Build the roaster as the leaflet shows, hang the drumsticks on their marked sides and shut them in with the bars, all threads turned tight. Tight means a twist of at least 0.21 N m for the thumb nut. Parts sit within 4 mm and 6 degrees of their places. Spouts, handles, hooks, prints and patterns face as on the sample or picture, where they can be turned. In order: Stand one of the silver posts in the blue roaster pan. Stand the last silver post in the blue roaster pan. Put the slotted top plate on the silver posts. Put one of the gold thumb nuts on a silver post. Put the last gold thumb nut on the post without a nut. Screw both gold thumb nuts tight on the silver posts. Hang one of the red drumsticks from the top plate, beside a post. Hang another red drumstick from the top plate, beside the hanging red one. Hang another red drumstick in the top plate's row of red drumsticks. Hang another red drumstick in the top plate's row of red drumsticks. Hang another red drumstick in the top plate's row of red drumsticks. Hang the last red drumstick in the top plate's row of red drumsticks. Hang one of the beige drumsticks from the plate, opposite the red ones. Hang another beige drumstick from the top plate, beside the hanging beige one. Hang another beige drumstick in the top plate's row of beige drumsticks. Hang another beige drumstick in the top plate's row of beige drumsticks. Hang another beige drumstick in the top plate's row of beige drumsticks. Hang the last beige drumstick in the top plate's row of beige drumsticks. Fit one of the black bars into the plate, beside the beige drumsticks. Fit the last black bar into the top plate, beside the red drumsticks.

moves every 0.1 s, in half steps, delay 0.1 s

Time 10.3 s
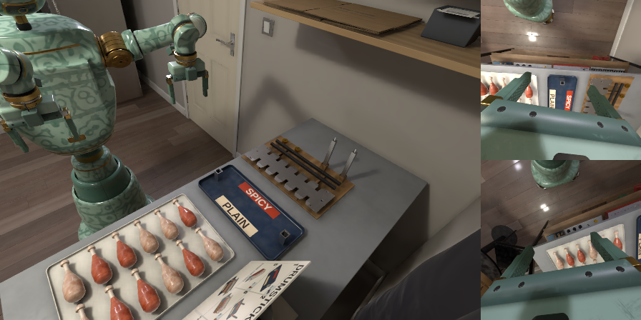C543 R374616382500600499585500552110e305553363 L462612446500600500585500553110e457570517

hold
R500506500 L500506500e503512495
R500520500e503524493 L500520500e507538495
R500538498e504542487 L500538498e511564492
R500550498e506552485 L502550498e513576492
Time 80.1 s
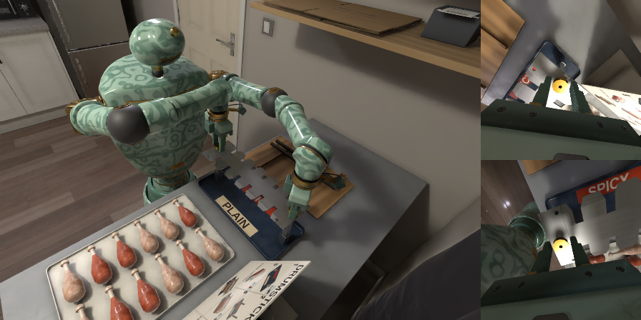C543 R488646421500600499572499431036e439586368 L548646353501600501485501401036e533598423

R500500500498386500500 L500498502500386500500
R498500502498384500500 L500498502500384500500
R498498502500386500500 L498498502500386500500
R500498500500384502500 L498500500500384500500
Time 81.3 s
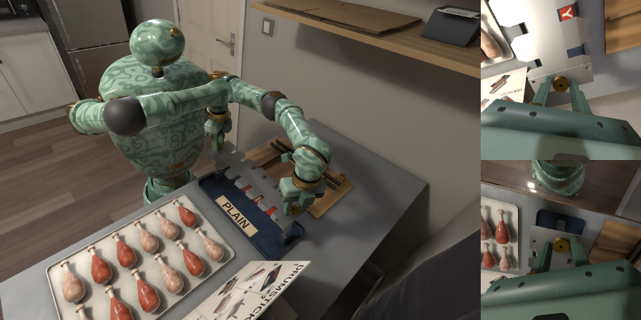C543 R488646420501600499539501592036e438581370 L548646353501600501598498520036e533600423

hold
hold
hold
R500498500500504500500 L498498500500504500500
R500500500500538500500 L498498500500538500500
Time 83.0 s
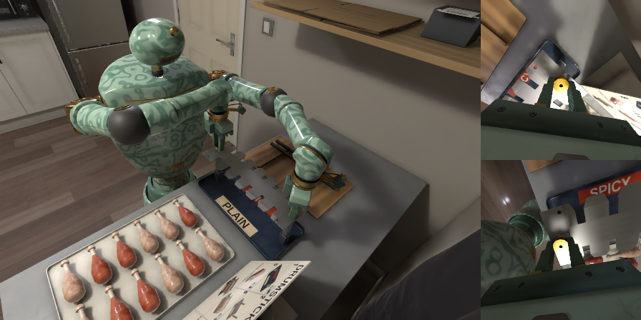C543 R488646420500600499533499406026e440587368 L548646353501600501441501420026e533597424

R500500500500616500500 L500500500500614500500
R500500500500616500500 L500500500500616500500
R500500500500616498500 L500500500500616500500
R500500500500614498500 L500500500500614500500
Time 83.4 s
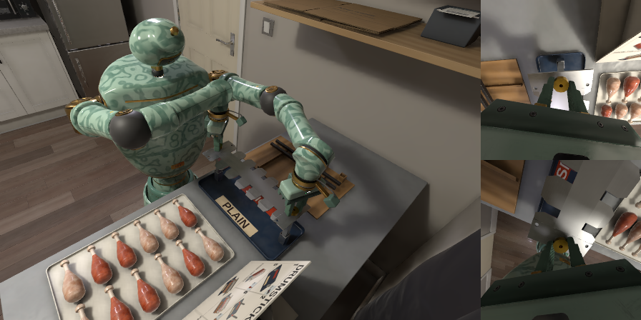C543 R488646420500600499460499408026e440590367 L548646353501600501402501481026e532596423

R500500500500614500500e508522499 L500500500500616500500
R500500502500616500500 L500500500500616500500
R500500500500616500500 L498500500498614500500
R500500500500616500500 L498500500498616500500
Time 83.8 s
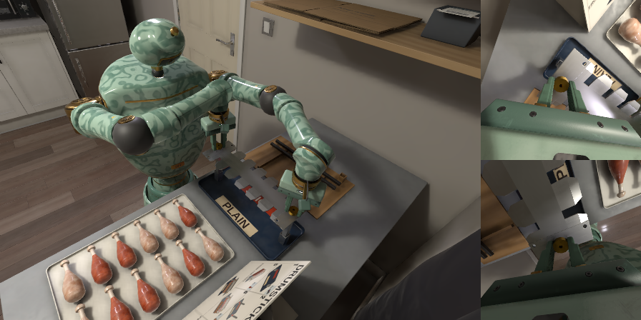C543 R488646420500600499405500469026e441594366 L548646353501600501420500560026e532595423

R500500500500616498500 L498500500500616500500
R500500500500614498500e506528497 L500500498500616500500
R500500500500614498500 L500500500500616500500
R500500502500616500500 L498502500498616500500
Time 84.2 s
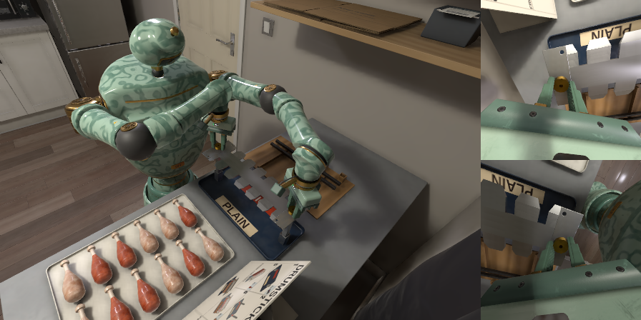C543 R488646420500600499419501559026e442599366 L548646353501600501503499600026e532595423

R500500500500612500500 L498502500498612500500
R500500500500578498500 L498500500500578500500
L500500500500534500500
R500500500500506500500
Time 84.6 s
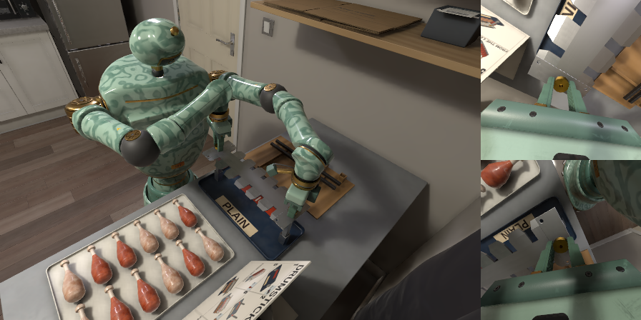C543 R488646420500600499463501593026e443603366 L548646353502600501556498583026e532594424

hold
R500500500500500500510 L498500500500498500510
hold
hold
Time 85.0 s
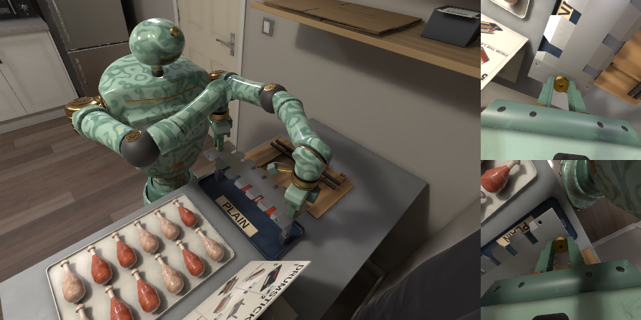C543 R488646420500600499463501593036e443603366 L548646353502600501556498583036e532594424

R498498502 L500500500
R498498502500496498500 L500498500500498500500
R498498502500462500500 L500498500500462500500
R498498500500418500500 L498498500500418500500
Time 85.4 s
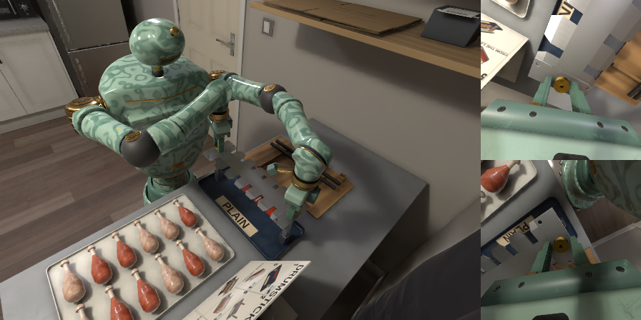C543 R488646420501600499459501591036e443602366 L548646353501600501553498585036e532595423

R500498500500392500500e496480501 L498498502500392500500
R500500500500386500500 L500498502500386500500
R498500502500386500500 L500498502500384500500
R498498502500384500500 L500498500500384498500
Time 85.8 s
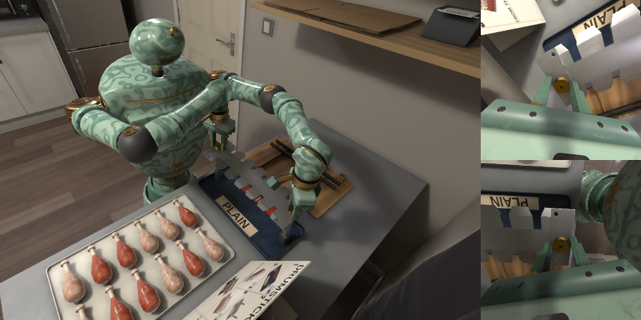C543 R488646420500600499407501537036e442597366 L548646353501600501478499598036e532595423

R498500500498386500500 L498498500500386498500e505510503
R500500500498386500500 L498500500498386500500
R500500502500384500500 L500500502498386500500
R500498502500384500500 L500498502500384500500
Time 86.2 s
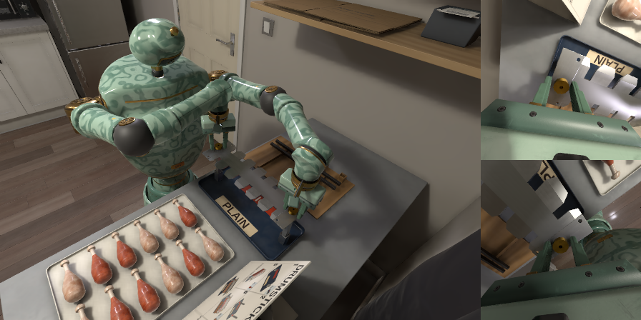C543 R488646420500600499411500455036e441592367 L548646353501600501412501548036e533597424

R498498500500386500500 L498498500500384500500
R498498500500386500500 L498498500500386500500
R500498502500386500500e499488504 L500500500500386500500
R500500502500384500500 L500500502500384500500
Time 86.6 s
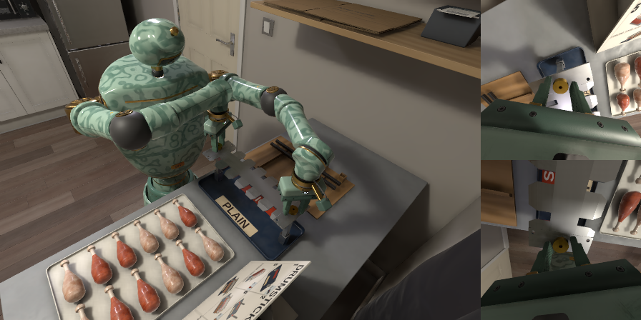C543 R488646420501600499485499401036e440588367 L548646353501600501410501457036e533597424

R498500500500384500500 L500500500500386500500
R498498500500386500500 L500498500500386500500
R498498502500386500500 L498498500500386500500
R500500502500386500500 L498498502500384500500
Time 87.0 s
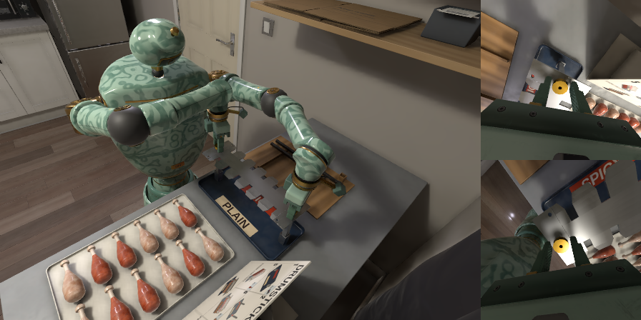C543 R488646420501600499556499417036e439585368 L548646353501600501462501407036e533598423

R500500500498384500500 L500498502500384500500
R500500500498386500500 L498498500500386500500
R498498500500384502500e498496500 L498498500500384500500
R498498500500386502500 L498500502500386500500
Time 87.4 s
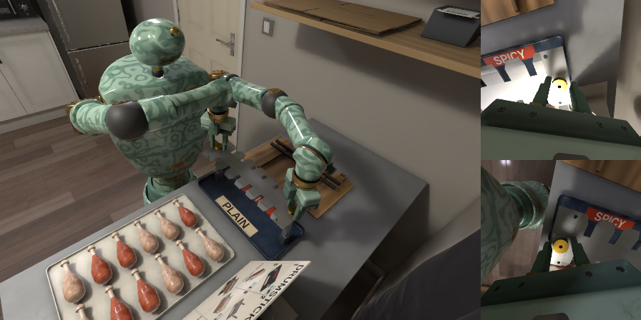C543 R488646420501600499600499497036e439583369 L548646353501600500554500416036e533599424

R500500500500386500500 L500500502500386500500
R500500502500384500500 L500498502500384500500
R498498502500384500500 L500498500500384500500
R498498502500388500500 L498498500500388500500
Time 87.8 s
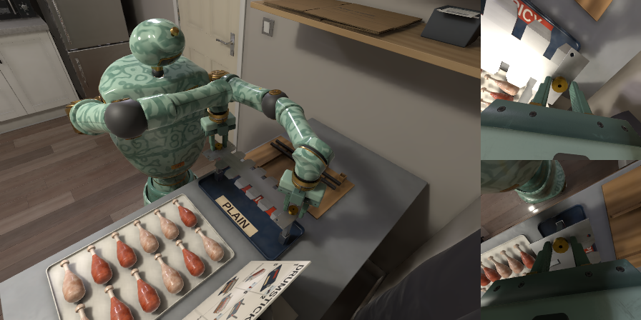C543 R488646420501600499576500565036e438582369 L548646353502600501597499474036e534600423

R498500500500422500500 L498498500500422500500
hold
R500498500498494500500 L498500502500494500500
hold
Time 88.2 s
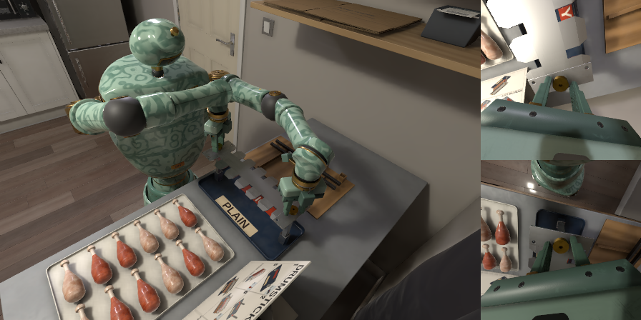C543 R488646420501600499539501592036e438581370 L548646353502600501598498519036e534600423

hold
R498500502500500500464 L500498500500500500464
hold
hold
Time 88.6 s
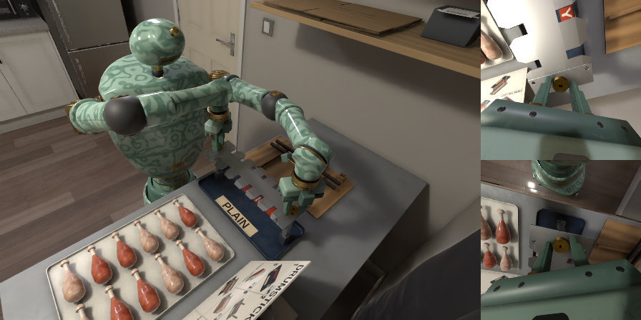C543 R488646420501600499539501592026e438581370 L548646353502600501598498519026e534600423

hold
R500500502500504500500 L500498500500504500500
R500500500502538500500 L500498500500540500500
R498500500502582500500 L498500500500584500500
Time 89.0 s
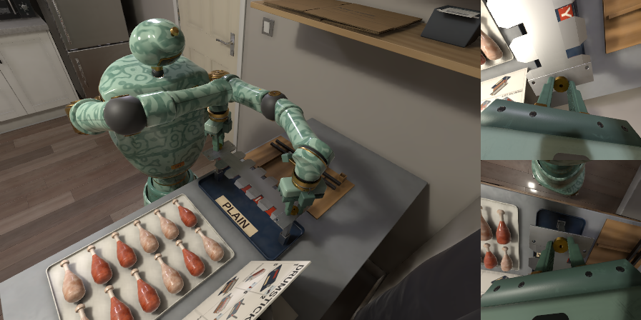C543 R488646420501600499549501587026e438581370 L548646353501600501600498508026e533600423

R498500502502608500500 L498500502500608500500
R500500502500616500500e505516495 L500500502500614500500
R500500502500616500500 L500500502500616500500
R500500500502614498500 L500500500500616500500
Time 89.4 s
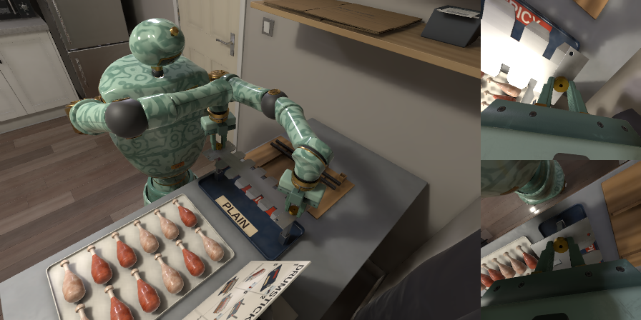C543 R488646420500600498597500524026e439583369 L548646353501600501574499433026e533599424

R500500500502614498500 L500500500500616500500
R500500502500616498500 L500500500500614500500
R500500502500616498500 L500500500500614500500
R500500500500616498500 L500500500500616500500
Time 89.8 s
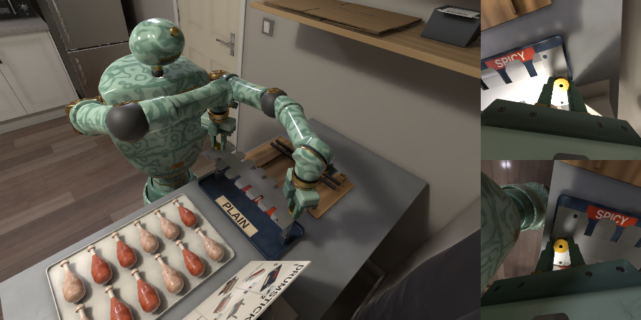C543 R488646420500600499582499443026e439585369 L548646353501600501499501400026e533598423

R500500500500614498500 L500500500500616500500
R500500500500614498500 L500500500500616498500
R500500500500616498500e505518493 L500500500500616498500
R500500500500616498500 L500500500500616500500
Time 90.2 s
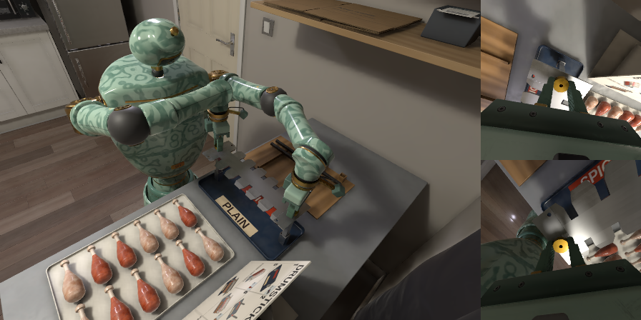C543 R488646420500600499512499401026e440587367 L548646353501600501424502435026e533597423

R500500500500616500500 L500500500500616500500
R500500500500616500500 L500500500500616500500
R500500500498616500500 L500500500500616500500
R500500500500614500500e505524495 L500500500500616500500
